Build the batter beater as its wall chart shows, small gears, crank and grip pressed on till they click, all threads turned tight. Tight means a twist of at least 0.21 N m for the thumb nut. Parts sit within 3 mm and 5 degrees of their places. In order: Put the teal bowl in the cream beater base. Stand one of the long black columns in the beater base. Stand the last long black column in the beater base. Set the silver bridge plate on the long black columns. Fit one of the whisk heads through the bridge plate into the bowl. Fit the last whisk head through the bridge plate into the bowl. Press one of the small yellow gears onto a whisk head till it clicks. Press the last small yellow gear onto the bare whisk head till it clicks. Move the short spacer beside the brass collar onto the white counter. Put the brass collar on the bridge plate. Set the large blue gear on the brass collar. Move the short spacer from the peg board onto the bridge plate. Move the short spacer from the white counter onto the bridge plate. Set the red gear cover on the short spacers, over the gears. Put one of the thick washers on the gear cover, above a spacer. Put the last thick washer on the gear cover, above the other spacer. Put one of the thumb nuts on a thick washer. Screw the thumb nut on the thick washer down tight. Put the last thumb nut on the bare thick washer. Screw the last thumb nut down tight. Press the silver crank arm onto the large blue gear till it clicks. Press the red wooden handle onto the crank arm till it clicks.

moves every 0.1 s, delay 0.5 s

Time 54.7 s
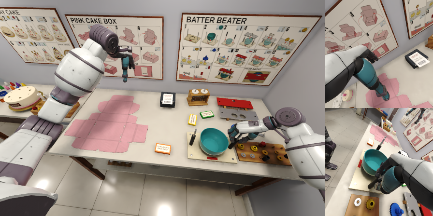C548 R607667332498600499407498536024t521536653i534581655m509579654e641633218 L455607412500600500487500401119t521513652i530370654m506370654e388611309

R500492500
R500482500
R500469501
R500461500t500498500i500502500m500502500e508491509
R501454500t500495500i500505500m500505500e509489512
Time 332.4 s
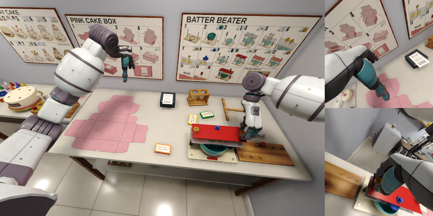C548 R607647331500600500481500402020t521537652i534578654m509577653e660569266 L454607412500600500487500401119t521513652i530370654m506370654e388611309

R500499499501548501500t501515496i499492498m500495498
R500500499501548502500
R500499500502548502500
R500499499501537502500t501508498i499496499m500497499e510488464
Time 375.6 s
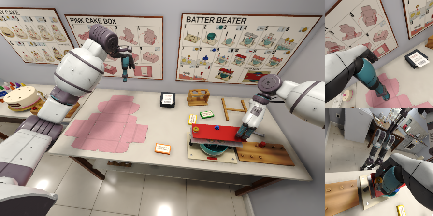C548 R607648331501600499426500433016t519539652i535576654m508576653e665572254 L454607412500600500487500401119t521513652i530370654m506370654e388611309

R497499501501500500500t505529489i497485494m500490496
Rm500491496
R498499500
R498499501500507500500i496484495
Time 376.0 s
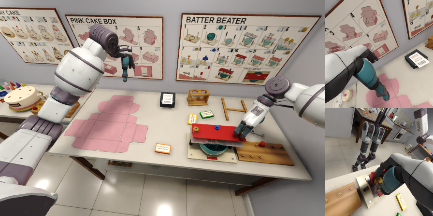C548 R607648332500600499415500448017t520539652i534576654m508576653e666571250 L454607412500600500487500401119t521513652i530370654m506370654e388611310

R498499501500515500500
R498499501501519500500t505530488i496484494m500490496
R498499501501519501500
R498499501501513501500
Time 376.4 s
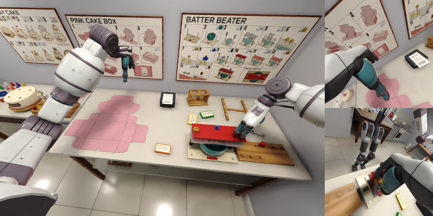C548 R607648332500600500414500448017t521539652i535576654m508576653e667570250 L455607412500600500487500401119t521513652i530370654m506370654e388611309

hold
hold
R498499502500508500500
R498499502500516500500
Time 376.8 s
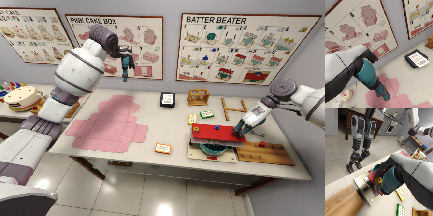C548 R607648332501600499405500470017t521539652i534577654m509576653e669569244 L455607412500600500487500401119t521513652i530370654m506370654e388611309

R499499501501519500500
R499499501501519500500
R499499502501512501500
R498499502
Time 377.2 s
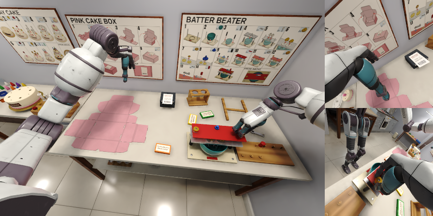C548 R607648332500600499402500478017t522539652i534577654m509576653e669569241 L455607412500600500487500401119t521513652i530370654m506370654e388611309

R498499502501501500500
hold
hold
R499499501500499500500t503524492i497487496m500493497
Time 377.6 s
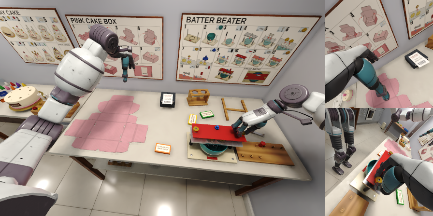C548 R607648332500600499400500502017t521539652i534577654m509576653e671567235 L455607412500600500487500401119t521513652i530370654m506370654e388611310

R499499500500497500500t501508498i499496499m500498499
R498499500500496500500t500499500i500501500m500501500
R498499500501496500500
R499499500500496500500i500501500m500501500
R500500499500494500500t500501500i500501500m500501500e499498507
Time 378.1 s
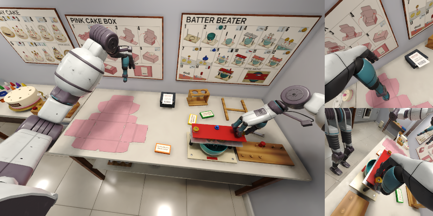C548 R607648332500600500400500503017t521539652i534577654m509576653e671567235 L455607412500600500487500401119t521513652i530370654m506370654e388611309

R499500500500479500500t500499499i500503500m500503500
R499500500500463500500t500496500i500505500m500507501
R499500501499455499500t500495500i500505500m501508501
R500500501499454499500m501504501e485508542
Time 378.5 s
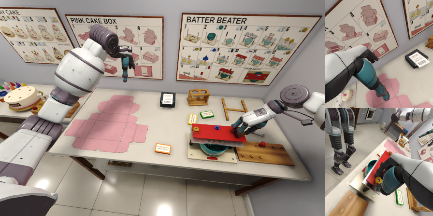C548 R607648331500600500400500497022t521535653i534578654m509577653e671568236 L455607412500600500487500401119t521513652i530370654m506370654e388611309

R500500501499453499500t500499500i499502500
R500500500499453498500t500502500i499499500
R500500500499454498500t500506500i500496500m500496500
R500500500499457498500t500509500i500496500m500495500e487500528
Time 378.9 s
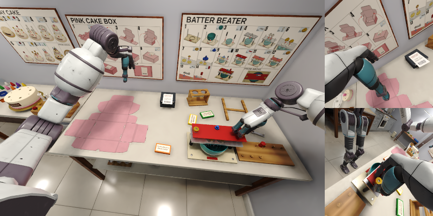C548 R607648331499600501408500461029t522532653i534582654m509582654e668570247 L455607412500600500487500401119t521513652i530370654m506370654e388611309

R500500500499472498500t500504500i500496500m500495500
Rt500498500i500496500m500495500
R500500499500498499500i500501500m500495500
Rt500506499i499498499m499499499
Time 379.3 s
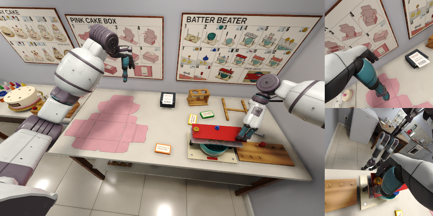C548 R607648331499600501452500412032t522532653i534584654m509585654e662573261 L455607412500600500488500401119t521513652i530370654m506370654e388611309

R500500500t501511498i499496499m499498498
R500500501500503500500t501509498i500497499
R500500500500520500500
R500500499500538500500t500509498i499496499m500497499
